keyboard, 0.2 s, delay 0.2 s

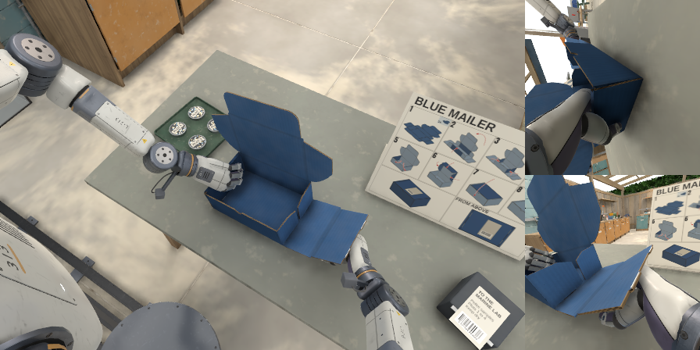R 151 829 305, -61 67 43, 39 -22 90, 54, tips 15 12 124, 21 82 126, 4 81 125, -12 82 122, -27 84 109. L -93 838 503, 44 69 57, -78 -1 62, 3, tips 19 -38 123, 20 -56 124, 4 -54 124, -12 -54 120, -27 -55 109. Base. Camera 1656, -1 86 52, 100 1 0

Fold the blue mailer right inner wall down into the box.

R> a5 r7 w4 i5 q5 l3 L> x3 index 1 -3 2 middle 0 3 -1
